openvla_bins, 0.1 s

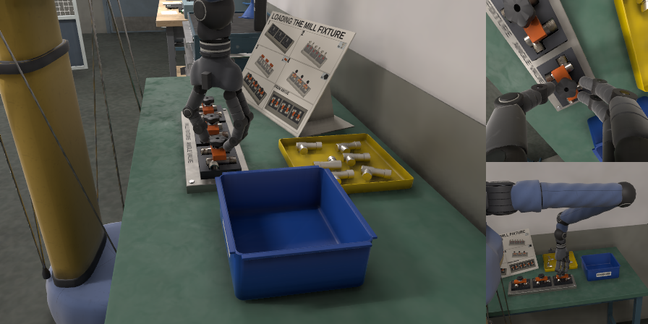R -55 -55 872, 0 88 48, 92 19 -34, 42, tips 0 -33 176, 15 32 178, -15 31 178. Base. Camera 456, 0 -88 -47

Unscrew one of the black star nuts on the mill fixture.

127 128 128 128 135 132 48 128 124 127 128 132 127 128 132 127 128 128 128
